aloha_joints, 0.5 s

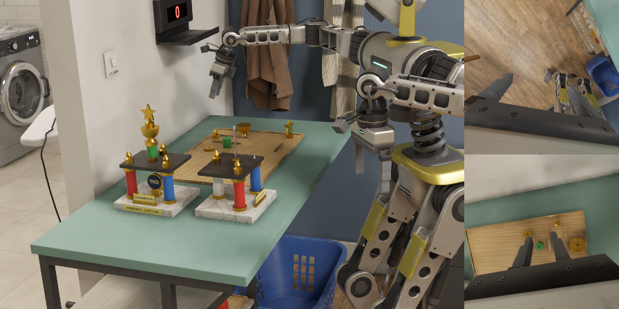R joints 98 88 -99 74 -96 71 20, 413 -648 191, 28 -18 -94, -54 -84 0, 36. L joints 121 88 -111 128 97 -98 40, 308 350 229, 0 0 -100, 0 -100 0, 110. Torso joints 415. Base. Camera 937 1616 793, -23 -91 -34, -96 26 -5
[2.118, 1.543, -1.933, 2.236, 1.699, -1.705, 0.700, 1.00, 1.716, 1.535, -1.725, 1.284, -1.676, 1.238, 0.344, 0.33, 0.415, 0.000, 0.000, 0.000]

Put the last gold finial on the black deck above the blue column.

[2.115, 1.544, -1.936, 2.238, 1.695, -1.701, 0.700, 1.00, 1.496, 1.446, -1.846, 0.984, -1.426, 0.901, 0.132, 0.33, 0.416, 0.000, 0.000, 0.000]
